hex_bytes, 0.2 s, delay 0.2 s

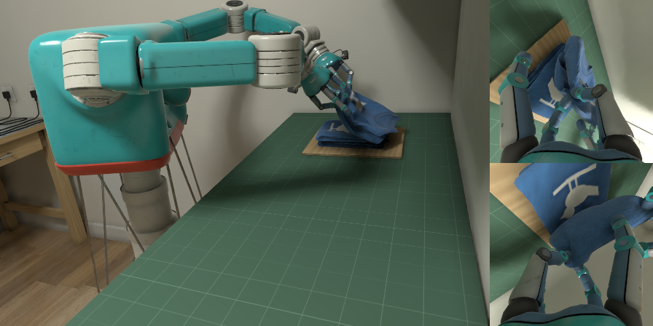R 227 256 999, 68 73 6, 73 -68 -2, 1, tips 0 -7 118, 75 0 121, 0 7 119, -76 0 121. L 275 252 1127, 45 74 -50, 83 -56 -8, 0, tips 0 8 120, 75 0 121, 0 -5 118, -76 0 122. Base. Camera 393, -4 37 93, 99 11 0

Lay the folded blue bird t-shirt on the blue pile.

81A78781282781080FFFF80080080080080080080080080080080080082978B80981A80B7FBFFF800800800800800800800800800800800800800800800
